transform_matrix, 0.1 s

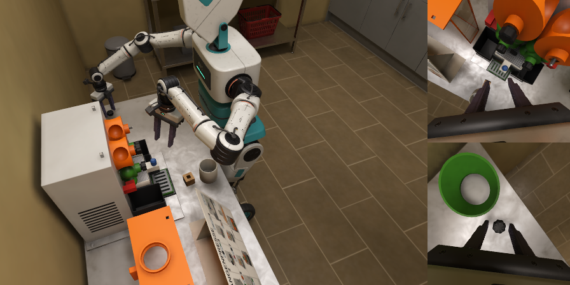R 582 -403 25, 0 0 -100, -75 -67 0, 58. L 385 201 320, 19 0 -98, 62 -77 12, 52. Base. Camera 495 995 1190, -25 -61 -75, -93 38 0
right matrix: 0.667 -0.745 0.002 0.582 -0.745 -0.667 -0.004 -0.403 0.005 0.001 -1.000 0.025; gripper: 0.058
left matrix: 0.759 0.622 0.194 0.385 0.634 -0.773 0.001 0.201 0.150 0.122 -0.981 0.320; gripper: 0.052
base: 0.000 0.000 0.000

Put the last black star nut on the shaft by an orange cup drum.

right matrix: 0.664 -0.747 0.004 0.582 -0.747 -0.664 -0.004 -0.403 0.005 0.000 -1.000 0.020
